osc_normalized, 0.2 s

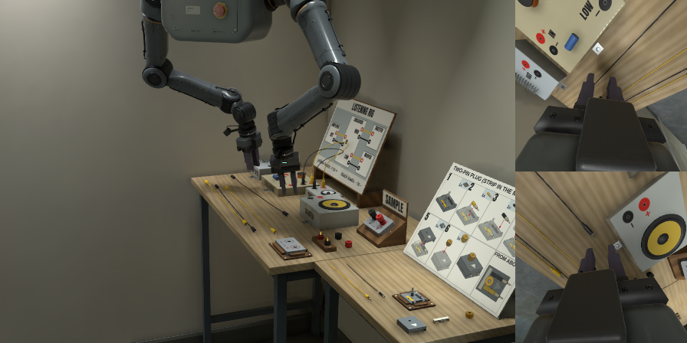R 94 -206 926, 18 -9 -98, 34 -93 15, 26. L 316 42 925, 19 -8 -98, -96 20 -20, 26. Base. Camera -1812 -1038 1580, 86 43 -27, 45 -89 0

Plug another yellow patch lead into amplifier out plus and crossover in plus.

[-0.212, -0.002, -0.028, -0.087, 0.225, 0.138, 0.44, -0.060, 0.142, -0.020, 0.287, -0.070, -0.145, 0.44, 0.000, 0.000, 0.000]
